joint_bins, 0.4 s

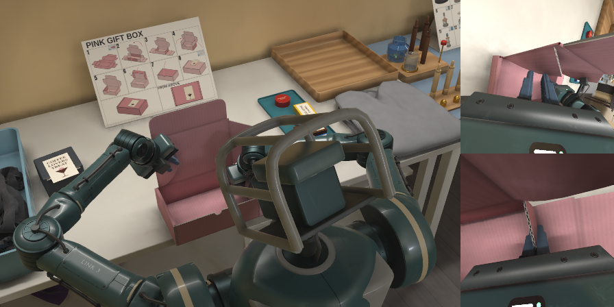R joints 84 30 -91 94 -113 76 -115, 549 -102 797, 35 2 -94, 4 -100 -1, 2. L joints 103 43 -95 96 98 -53 62, 563 94 950, 41 -50 -77, 2 -83 55, 16. Torso joints 264. Base. Camera -465 311 1823, 73 -27 -63, -38 -92 -4

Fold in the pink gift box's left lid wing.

128 128 128 128 128 128 128 0 137 159 124 159 125 116 127 162 128 128 128 128
